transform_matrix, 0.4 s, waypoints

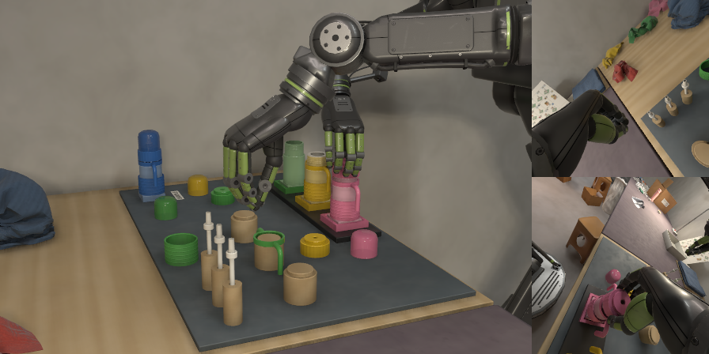R 368 -148 143, 2 -2 -100, 19 98 -1, 46, tips 14 15 124, 21 76 125, 4 76 125, -13 67 121, -28 70 109. L 680 178 215, 0 -1 -100, -98 17 0, 0, tips 15 -41 124, 22 -51 126, 4 -50 125, -12 -51 121, -28 -53 110. Base. Camera 939 912 470, -34 -90 -28, -94 35 -1
right matrix: -0.981 0.191 0.020 0.368 0.190 0.982 -0.018 -0.148 -0.023 -0.014 -1.000 0.143; gripper: 0.046; thumb: 0.014 0.015 0.124; index: 0.021 0.076 0.125; middle: 0.004 0.076 0.125; ring: -0.013 0.067 0.121; little: -0.028 0.070 0.109
left matrix: -0.174 -0.985 0.000 0.680 -0.985 0.174 -0.009 0.178 0.009 -0.002 -1.000 0.215; gripper: 0.000; thumb: 0.015 -0.041 0.124; index: 0.022 -0.051 0.126; middle: 0.004 -0.050 0.125; ring: -0.012 -0.051 0.121; little: -0.028 -0.053 0.110
base: 0.000 0.000 0.000

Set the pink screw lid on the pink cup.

right matrix: -0.528 0.849 0.017 0.368 0.849 0.528 -0.033 -0.146 -0.037 -0.003 -0.999 0.141; gripper: 0.031; thumb: 0.018 0.055 0.112; index: 0.020 0.053 0.119; middle: 0.005 0.060 0.121; ring: -0.013 0.065 0.121
left matrix: -0.181 -0.984 0.005 0.680 -0.984 0.181 -0.007 0.178 0.006 -0.006 -1.000 0.215; thumb: 0.015 -0.045 0.123; index: 0.021 -0.048 0.125; middle: 0.004 -0.050 0.126; ring: -0.012 -0.051 0.122
